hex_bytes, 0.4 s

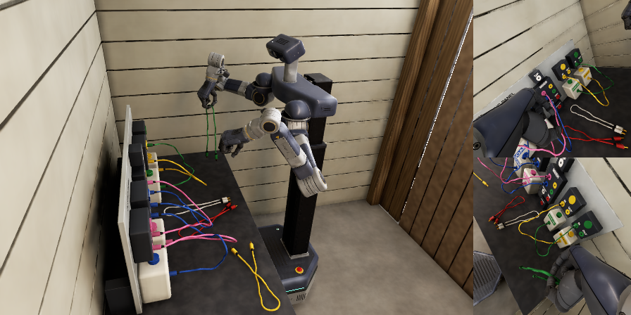R -117 647 1606, 23 95 20, -73 30 -62, 0, tips 18 37 107, 19 54 108, 7 45 64, -10 42 58, -22 41 52. L -17 627 1101, -17 96 21, 96 22 -20, 12, tips 15 -28 124, 16 -66 125, 6 -44 75, -10 -40 66, -21 -39 59. Base. Camera 1014, 1 51 86, 100 -2 0

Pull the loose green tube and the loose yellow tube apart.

82980D7F4800800800FFB8008008008008008008008008008008008008008008007D9818800805806800DF18008008008008008008008008008008008008008008007FD807800
